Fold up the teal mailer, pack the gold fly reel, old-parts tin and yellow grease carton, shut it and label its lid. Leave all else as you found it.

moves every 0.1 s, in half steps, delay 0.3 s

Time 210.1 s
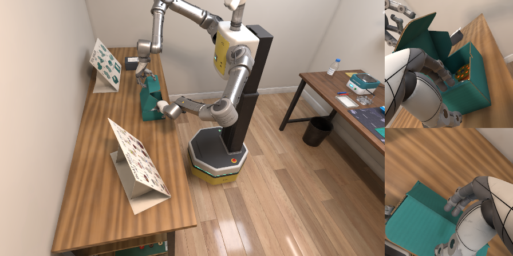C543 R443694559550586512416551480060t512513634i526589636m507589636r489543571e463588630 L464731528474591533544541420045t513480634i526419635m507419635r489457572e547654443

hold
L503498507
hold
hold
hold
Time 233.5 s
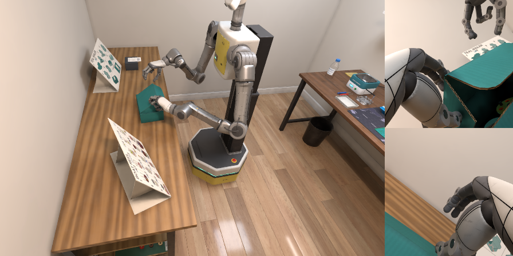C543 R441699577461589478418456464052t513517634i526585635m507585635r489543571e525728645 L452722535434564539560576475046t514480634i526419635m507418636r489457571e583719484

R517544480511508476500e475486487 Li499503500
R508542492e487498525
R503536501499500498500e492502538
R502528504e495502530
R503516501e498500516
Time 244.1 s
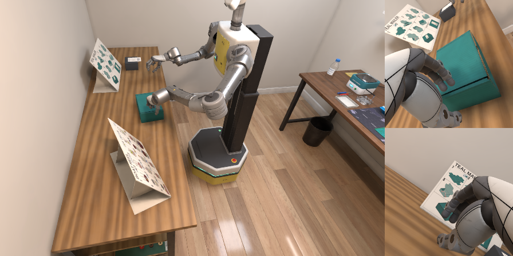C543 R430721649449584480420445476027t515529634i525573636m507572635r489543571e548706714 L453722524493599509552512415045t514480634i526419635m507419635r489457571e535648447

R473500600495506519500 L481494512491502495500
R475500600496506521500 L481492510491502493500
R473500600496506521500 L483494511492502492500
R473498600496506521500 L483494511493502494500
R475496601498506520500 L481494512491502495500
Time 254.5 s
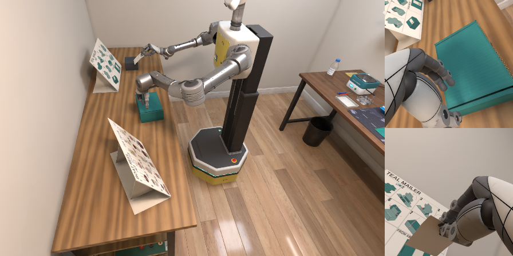C543 R409711691415548479453412490000t517543634i526553635m507555635r489547560e544685731 L439719532509599487548485413045t514480634i526419635m507419635r489457571e511644463

R523488395501496497500t500520492e459502491
R524490397t500520492 L501498502
R524490397499496498500t500520492
R523488395499496498500t500520492 L501498502
R523488395t500520492 L503498501
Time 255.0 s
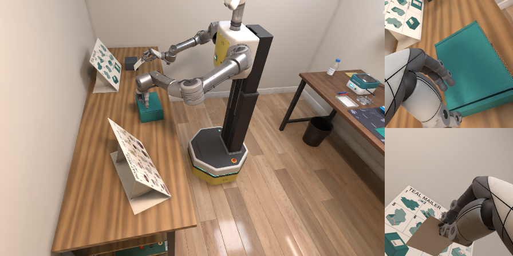C543 R415709663416549478453413488000t517543634i526553635m507556635r489547560e536683730 L438719533509599487548485413045t514480634i526419635m507419635r489457571e511643463

R524490397502496499500t500520492 L503498501
R523490395t499520492e456542453 L503498501
R523488395499496498500t499520492e457546444 L501498502
R525488394t499520491e457546440 L501498502
R524488397t499520491e457546434 L502498504
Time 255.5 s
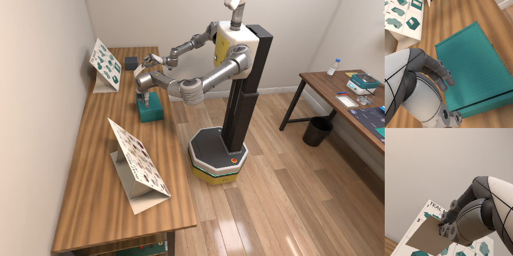C543 R420707634417550476452413487000t517543634i526553635m507555635r489547560e524690723 L438719533509599487548485414045t514480634i526419635m507419635r489457571e510643464

R524490397501496497500t499520491i497492496e458546426
R524490397t499521492e463544422
R526488396t499521492 L501498502
R526488396500498500500t499521492 L502500504
R524492397500496500500t499521492 L502500504
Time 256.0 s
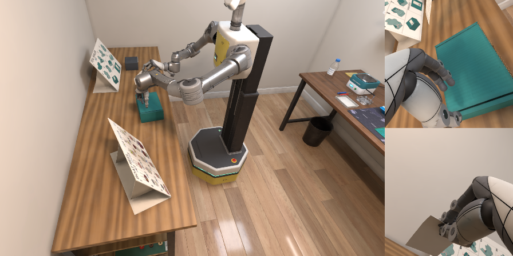C543 R426704605418551474451414486000t517542634i526553635m507555634r489547560e514703705 L438719534509599487548485413045t514480634i526419635m507419635r489457571e510643464

R522492397499496498500t499521492 L502498504
R523502399t499521492
R521518406502498499500t499521492 L502498504
R522534434t499521492e514524440
R525544477499498498500t498521492e528522479
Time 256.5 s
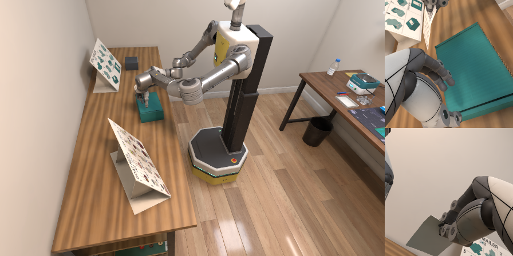C543 R432702577419552473450415485000t517542634i525552635m507555634r489547560e505713681 L437719535509599488548485413045t514480634i526419635m507419635r489457571e509643465

R528546505500498496500t498521492e533516506
R531544513501498493500t498521492e528510514
R531540513504500490500t498521491i498493497
R529538512505500487500t498521491
R527534508505500485500t498521491
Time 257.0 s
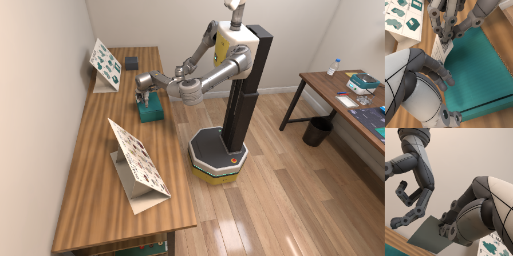C543 R438712563420554473449416483000t517542634i525552635m507555634r489547560e510720668 L437719535509599488548485413045t514480634i526419635m507419635r489457571e509643465

R525532509506500482500t498521492m499494497
R518522506503500488500t498521492
R508508503502500495500t498521492
Rt498521491
R501498502t497521491m500493496
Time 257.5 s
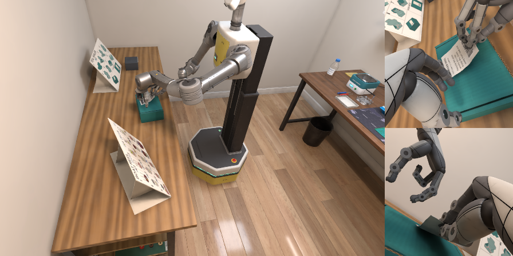C543 R446723566428565475439424480000t517542634i525552635m507555634r489547560e515721671 L437719535509599488548485413045t514480634i526419635m507419635r489457571e509643465

Rt497521491
Rt497521491
Rt497521492m499494497
R501500502t497521492 L502498504
R499500503t497521492
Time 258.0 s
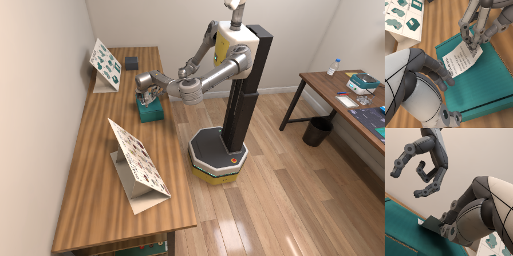C543 R447724566429567476437425479000t517542634i525552635m507555634r489547560e515721672 L437719535509599488548485413045t514480634i526419635m507419635r489457571e509643465

Rt497521491
Rt497521491m500493496
Rt496521491
Rt496521491 L502498506
Rt496521491 L497506534
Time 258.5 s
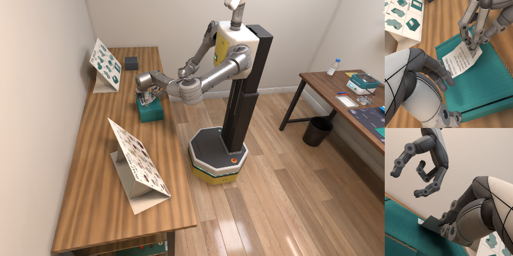C543 R447724566429567476437425479000t517542634i525552635m506555634r489547560e515721672 L437719536509599488548485413045t514480634i526419635m507419635r489457571e509643465

Rt496521491m499494497 L490516565
Rt496521491 L485522578
Rt496521491 L485526573
Rt496521491 L491532550
Rt496521491 L497538525
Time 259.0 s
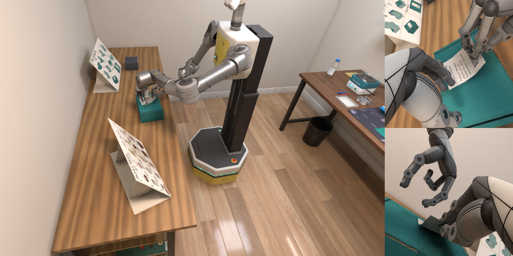C543 R447724566429567476437425479000t517542634i525552635m506555634r489547560e515721672 L436721545509599488548485413045t514480634i526419635m507419635r489457571e505646469

Rt496521492 L501534508e492518516
Rt495521492 L502524504
Rt495521492 L502516499
Rt495521491 Li500497501m500497501
Rt495521491 Li500495502m500495502
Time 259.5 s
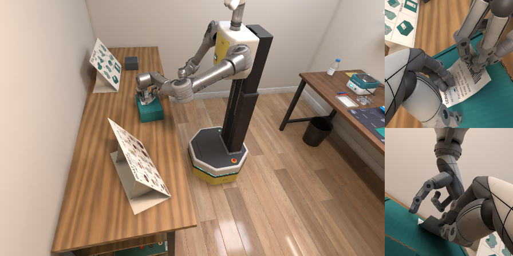C543 R447724566429567476437425479000t517542634i525553635m506555634r489547560e515721672 L433730554509599488548485413044t514480634i526420635m507420634r489457571e500652478

Rt495521491
Rt496516494i498495498m500496498 Li500494502m500494502
R502504499t498506498i500498499m500499499 Li500493501m500493502
R503508501t500499500i500501500m500501500 Li500492501
R503506501 Li500491501m500493502
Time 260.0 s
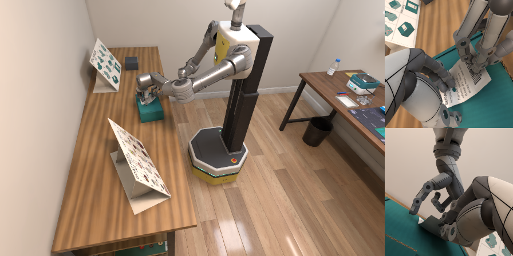C543 R447724566429566476437425479000t517542634i525553635m506555634r489547560e515721672 L433730555508599489548487413042t514480634i526422635m507421634r489457571e500653478

R503500501i500502501m500502501 Lm500493502
R512496503t500500499 Li500491501m500492502
R524494510t500499499i500505501m500504500 Li500490501
R541490520t499494499i501511500m500507500r500499503 Li500489501m501491503
R552482535t498490499i500514500m500511500r500499505
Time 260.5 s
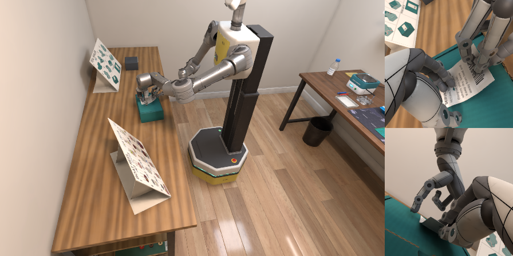C543 R447725567429566476437425479000t517539634i525553635m506556635r489547560e515721672 L433730554507599489548487413043t514480634i526421635m507420634r489457571e500653478

R537476556t498486499i500515499m500512501r500499506 Lm500493503
R517474577t498484499i500514500m501512501r500499506
R500476587499500498500t497483499i500512500m501512501r500499505 Li499497501
R491476586t498487499r500498504e505458585 Li499498501m499495502
R491476586t499491500i500504500m500504500e507454584 Lm499495502
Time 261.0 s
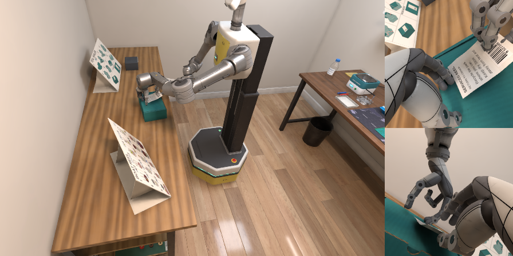C543 R455722576429566475437425479026t515527633i525569636m506570635r489545566e520721680 L433729555507599489548487413048t514480634i526414636m508417635r489457571e500653478

R495478580t499497500e507450579 Li500499500
R497484549t500500501e505468548
Rt500503501 Li501500500
Rt501505501 Lm500495502
Rt501506501 Li500501500
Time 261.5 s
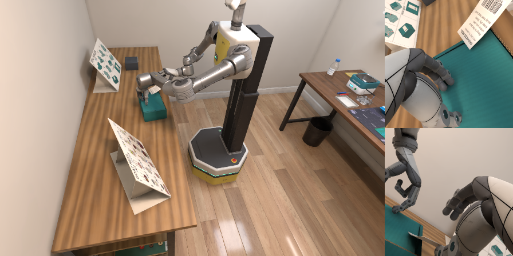C543 R454716599430567475436426479052t512511633i525579636m507579636r489543571e522709703 L433729555507599489548487413048t514480634i525415636m507418636r489457571e500653478

Rt501505500
Rt501504500 Li500502500
R499500498t501503500
Li500502500m499494502
Rt500502500 Li500503500
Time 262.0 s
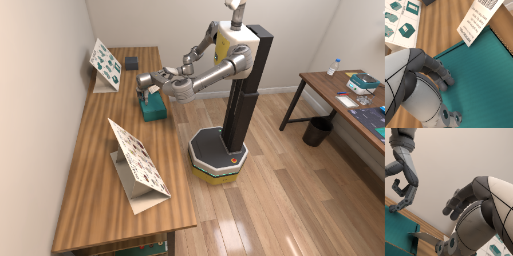C543 R454716599430567475436426479045t513518634i525579636m507579636r489543571e523708705 L433730555507599489548487413047t514480634i525416636m507418635r489457571e500653478

R501500497
Li500504500
hold
Li500505500
Ri500496500m500496500
